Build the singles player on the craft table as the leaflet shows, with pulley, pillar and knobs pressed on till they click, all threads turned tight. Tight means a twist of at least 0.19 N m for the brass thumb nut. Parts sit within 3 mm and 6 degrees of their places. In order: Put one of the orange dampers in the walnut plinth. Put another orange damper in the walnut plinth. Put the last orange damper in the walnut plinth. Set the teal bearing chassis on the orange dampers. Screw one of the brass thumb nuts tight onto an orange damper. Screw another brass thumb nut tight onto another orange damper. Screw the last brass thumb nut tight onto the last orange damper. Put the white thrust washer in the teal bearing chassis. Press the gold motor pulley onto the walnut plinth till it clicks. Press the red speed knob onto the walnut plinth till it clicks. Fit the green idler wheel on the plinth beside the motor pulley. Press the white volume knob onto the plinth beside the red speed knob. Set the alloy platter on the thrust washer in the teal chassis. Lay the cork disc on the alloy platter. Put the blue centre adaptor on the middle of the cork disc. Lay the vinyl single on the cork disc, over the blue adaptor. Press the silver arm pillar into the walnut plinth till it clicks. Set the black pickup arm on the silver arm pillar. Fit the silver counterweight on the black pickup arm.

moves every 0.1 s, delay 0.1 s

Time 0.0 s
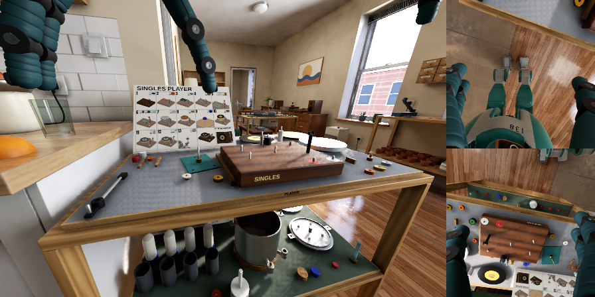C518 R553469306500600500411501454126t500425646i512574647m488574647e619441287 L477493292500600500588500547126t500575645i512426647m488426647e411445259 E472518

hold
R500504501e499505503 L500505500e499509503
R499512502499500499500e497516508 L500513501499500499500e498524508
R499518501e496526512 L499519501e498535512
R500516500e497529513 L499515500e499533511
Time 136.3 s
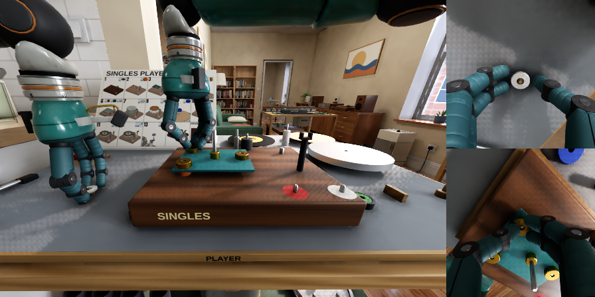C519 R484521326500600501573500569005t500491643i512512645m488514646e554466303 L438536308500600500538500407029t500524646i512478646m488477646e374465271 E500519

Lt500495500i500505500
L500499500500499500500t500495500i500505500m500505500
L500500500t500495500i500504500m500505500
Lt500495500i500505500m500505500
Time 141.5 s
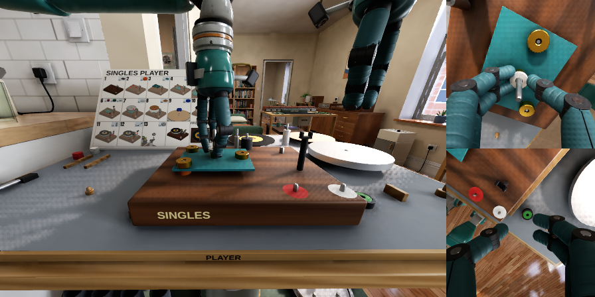C519 R547499307500600500574500568030t500476646i512523647m488523646e614455279 L494520316500600500538500408013t500516645i512485646m488485646e421464301 E500519

hold
Rt500505500i500495500m500495500 Lt500496498i500503499m500503499
Lt500501500i500501500m500501500
Rt500505498i500496499m500497499 L500499500t500502500i500498500m500498500
R499500501t500517493i500487496m500487496 Lt500502500i500497500m500497500
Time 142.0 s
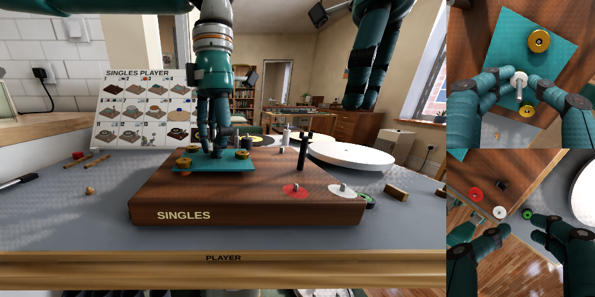C519 R547499307500600500574500568022t500480646i512519647m488520646e614455279 L494520316500600500538500408015t500517646i512485646m488485647e421464301 E500519

R495497506t500500501i500499500m500499500 L500497500t500503500i500496500m500496500
R488495513t500496502i500502501 L499494500t500506500i500494500m500494500
R477500524m500505502e476500521 L496490502t500505500
R468507533500499500500 L491487504m500497500
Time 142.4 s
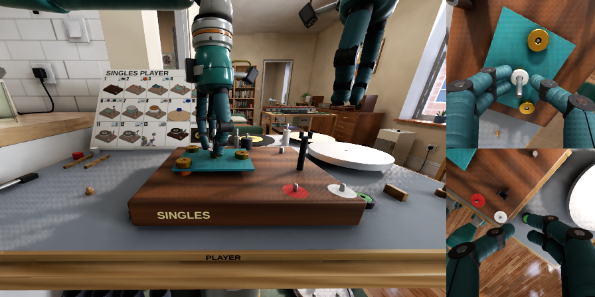C519 R543498311500600500574500568017t500482645i512517646m488517646e611455281 L494518316500600500538500408025t500522646i512480646m488480647e421463301 E500519

R464511538 L476489509500499500500
R463513539501499500500 L461494514500497500500
R462513539 L453499517500496500500
R461513540501499501500 L451503518500496500500
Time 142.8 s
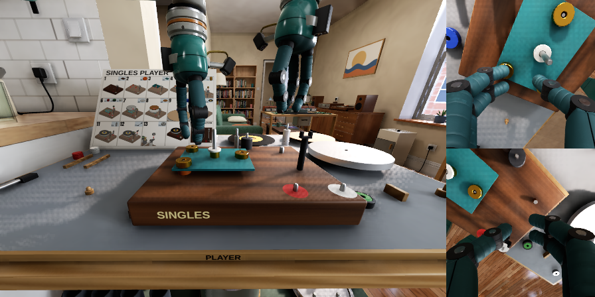C519 R528503327501600499573500569020t500480645i512518646m488518646e595458293 L482514321500600500541500409029t500524646i512478647m488478647e413461299 E500519

R462513540 L451506518500497500500
R463514539 L451507518500497500500e468497482
R463518539501499500500 L450506518500496500500e470497481
R465522537 L450506518500496500500
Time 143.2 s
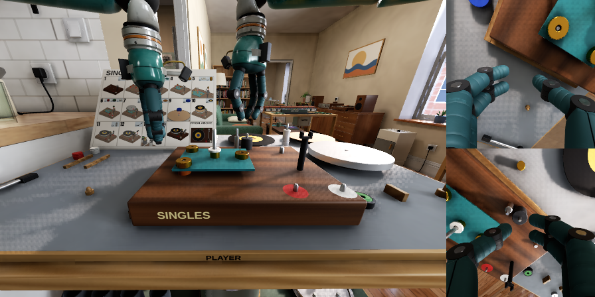C519 R513509344500600499572501569021t500480645i512518646m488518646e575461301 L460517329500600500545500411029t500524646i512478647m488478647e398461292 E500519

R472527530 L451507518500496500500
R479529523 L452506518500496500500
R488528514501499501500 L451506518500496500500
R494523507 L451506518501496500500
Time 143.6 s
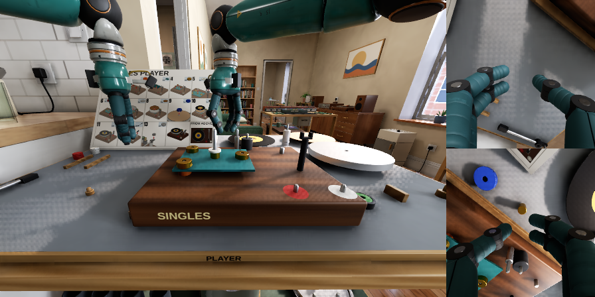C519 R502521356501600499571500570021t500480645i512518646m488518646e554465303 L439520336500600500551499414029t500524646i512478647m488478647e387462284 E500519

R498513503 L451507518501496501500
L452507518500496501500
L451506519500496500500
L452506518500496500500
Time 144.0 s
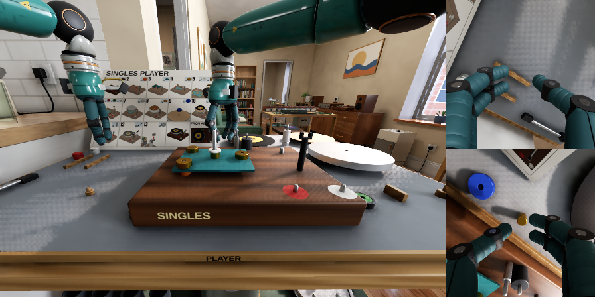C519 R501525357500600500571500571021t500480645i512518646m488518646e552468303 L415523345500600500556499417029t500524646i512478647m488478647e381463279 E500519

L456506516501497500500
L463505514501497500500
L471504511
L480503508500499501500
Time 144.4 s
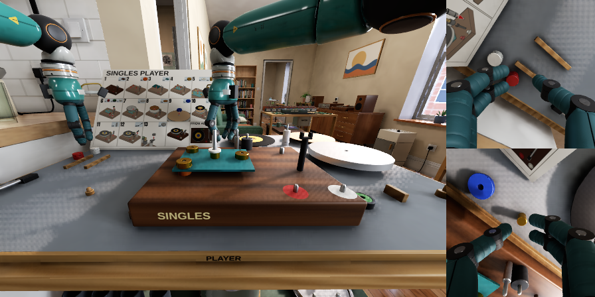C519 R501525357500600500571500571021t500480645i512518646m488518646e552468303 L400525351501600500560499420029t500524646i512478647m488478647e381464278 E500519

L489501504500499501500
hold
hold
hold
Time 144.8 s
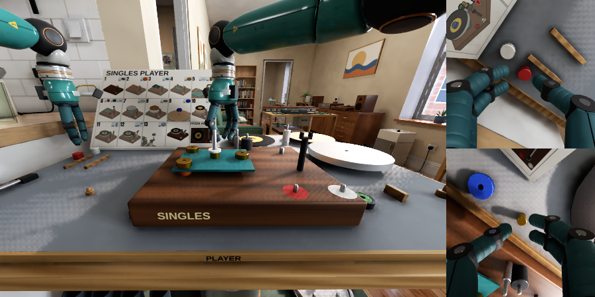C519 R501525357500600500571500571021t500480645i512518646m488518646e552468303 L396525352500600500560500420029t500524646i512478647m488478647e381465279 E500519

R502509498 L499508495
R503517496 L498515490
R502518496 L499517491e494500494
R500514499 L500514496e497501496
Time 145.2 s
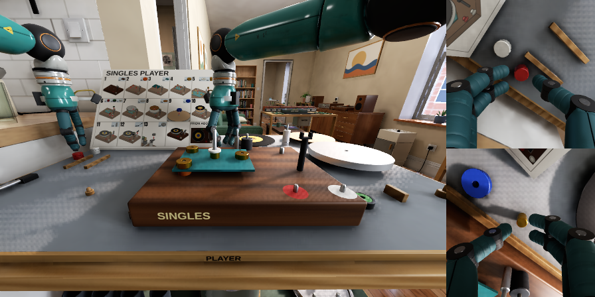C519 R502530356500600500571500571021t500480645i512518646m488518646e553470303 L395529349500600500561500420029t500524646i512478647m488478647e380466277 E500519

R500512500 L500512499
R500509500 L500510500
R500505500 L500505501
hold
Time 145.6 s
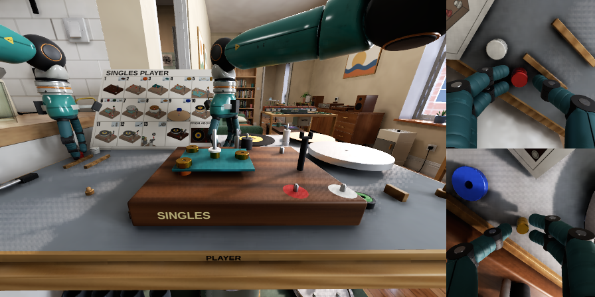C519 R502534355500600500571500571021t500480645i512518646m488518646e554473302 L395534349500600500560500420029t500524646i512478647m488478647e379466276 E500519

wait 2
R500500500500501500500t500505500i500495500m500496500
hold
Rt500505500m500495500
Rt500505500i500495500m500495500
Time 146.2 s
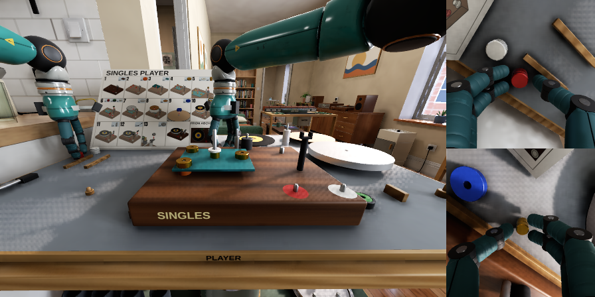C519 R502535356500600500571500570015t500484645i512515647m488516646e554473302 L395534349500600500560500420029t500524646i512478647m488478647e379467277 E500519

Rt500505500i500495500m500495500
Rt500505500i500495500m500495500
Rt500501500i500499500m500499500
Rt500504498i500497499m500498499
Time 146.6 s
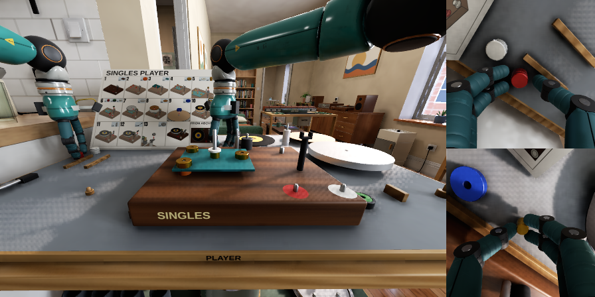C519 R502535356500600500571500570007t500487646i512512647m488512647e554473302 L395534349500600500560500420029t500524646i512478647m488478647e379467277 E500519

Rt500507496i500495497m500495497
Rt500509496i500493497m500494497
hold
Rt500508497i500493497m500494498
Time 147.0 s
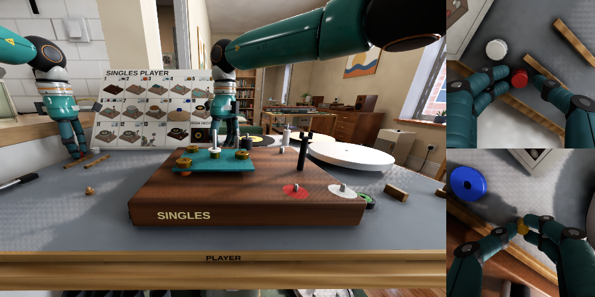C519 R502535356500600500571500570005t500488645i512511647m488511646e554473302 L395534349500600500560500420029t500524646i512478647m488478647e379467277 E500519

R500501499
hold
R500500500
hold
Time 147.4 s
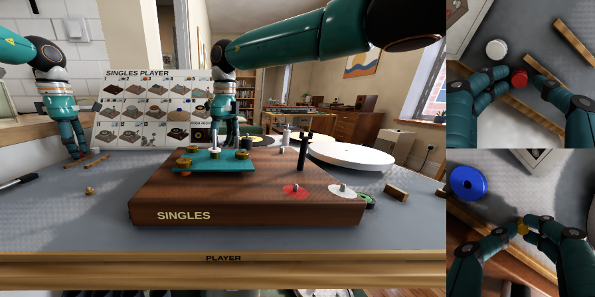C519 R502535355500600500571500570005t500488645i512511646m488510646e554473302 L395534349500600500560500420029t500524646i512478647m488478647e379467277 E500519

R500494500500499500500
R501482500
R504468497
R508458492500498500500
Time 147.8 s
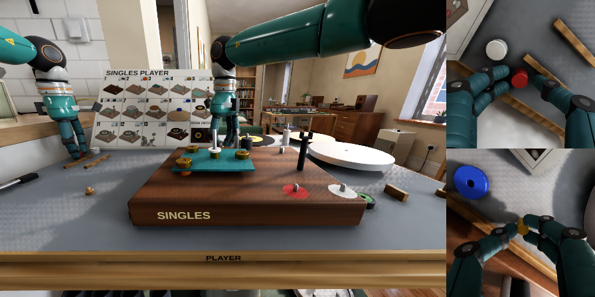C519 R502532355500600500571500571005t500488645i512511646m488510646e554471303 L395534349500600500560500420029t500524646i512478647m488478647e379467276 E500519

R515456484500496500500
R522460477500495500500
R527469473500494500500
R527476472499494500500
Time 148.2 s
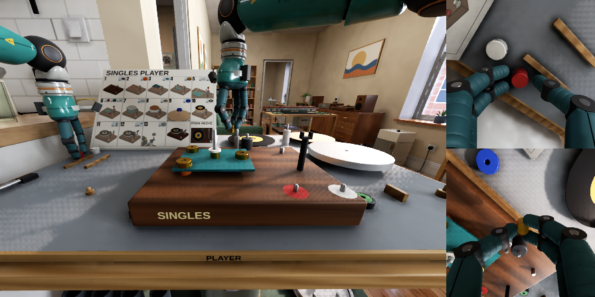C519 R508514349500600501567500574005t500488645i512511646m488510646e565463302 L395534349500600500560500420029t500524646i512478647m488478647e379467277 E500519

R523486476499495499500
R518495482499497499500
R511501488499498500500 L500500500
R505501495
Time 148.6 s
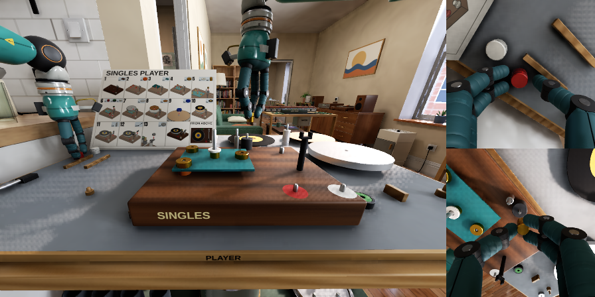C519 R518507338500600500562500579005t500488645i512511646m488510646e580460299 L395534349500600500560500420029t500524646i512478647m488478647e379467277 E500519

hold
hold
hold
R493507503500500498500
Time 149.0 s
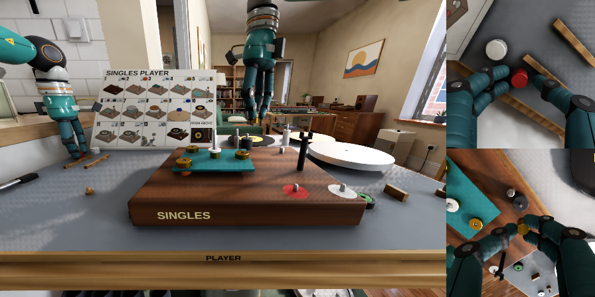C519 R519507338500600500561500579005t500488645i512511646m488510646e581460299 L395534349500600500560500420029t500524646i512478647m488478647e379467276 E500519

R488513506501500497500
R490515505501500497500
R495513503501500498500
R498511501
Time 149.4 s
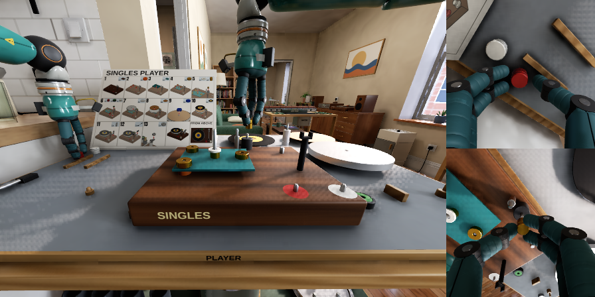C519 R515512339504600501561497579005t500488645i512511646m488510646e576462301 L395534349500600500560500420029t500524646i512478647m488478647e379467276 E500519

R500509500
hold
R500502500
hold
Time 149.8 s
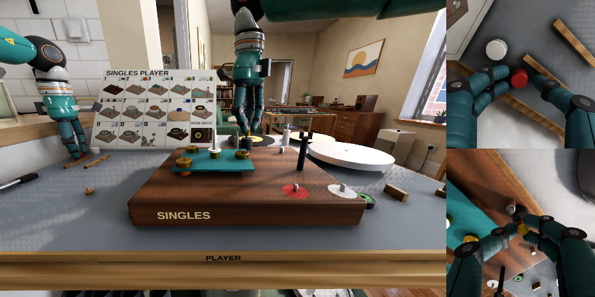C519 R515515340504600501561497579005t500488645i512511646m488510646e576464301 L395534349500600500560500420029t500524646i512478647m488478647e379467276 E500519

hold
R500503500t500514494i500488496m500491497
R500506500t500521489i500483492m500485493
R500507500t500522489i500482492m500484493
R500507500t500521488i500481491
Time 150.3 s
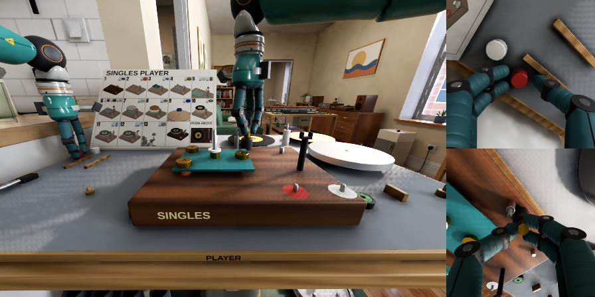C519 R515517340504600501561497579003t500490645i512511646m488509646e576465301 L395534349500600500560500420029t500524646i512478647m488478647e379467277 E500519

R500510500t500521489
R500512500i500482493m500484493
R500514500
R500516501
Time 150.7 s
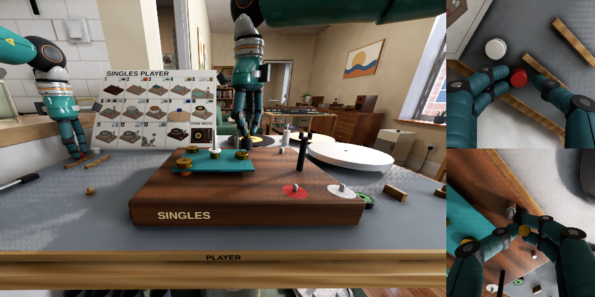C519 R515517340504600502561496579002t500491644i512510646m488509646e576465301 L395534349500600500560500420029t500524646i512478647m488478647e379467277 E500519

hold
R501514501
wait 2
R501508501
R501503501
